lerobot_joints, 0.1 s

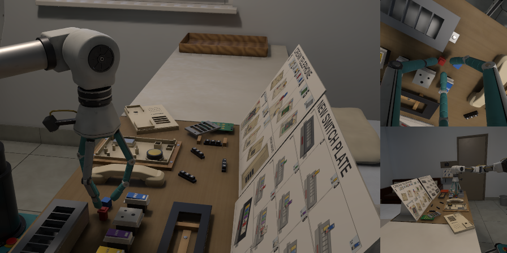R joints 80 70 -72 117 86 -95 -42, 537 -370 830, 0 1 -100, 5 100 1, 30, tips 0 -21 200, 18 11 200, -18 11 199. Torso joints 249. Camera 809 -1050 1295, -13 91 -40, 99 15 2
{"j1.pos": 80.4, "j2.pos": 69.7, "j3.pos": -71.7, "j4.pos": 116.7, "j5.pos": 85.6, "j6.pos": -94.5, "j7.pos": -41.5, "grip.pos": 17, "thumb_x.pos": 0.0, "thumb_y.pos": -21.2, "thumb_z.pos": 199.5, "index_x.pos": 18.4, "index_y.pos": 10.8, "index_z.pos": 199.6, "middle_x.pos": -18.3, "middle_y.pos": 10.6, "middle_z.pos": 199.3, "t1.pos": 249.2}

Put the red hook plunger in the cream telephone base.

{"j1.pos": 80.2, "j2.pos": 70.0, "j3.pos": -71.8, "j4.pos": 116.6, "j5.pos": 85.3, "j6.pos": -94.4, "j7.pos": -41.9, "grip.pos": 17, "thumb_x.pos": 0.0, "thumb_y.pos": -21.0, "thumb_z.pos": 199.9, "index_x.pos": 18.8, "index_y.pos": 10.9, "index_z.pos": 199.7, "middle_x.pos": -18.8, "middle_y.pos": 10.3, "middle_z.pos": 199.5, "t1.pos": 249.2}
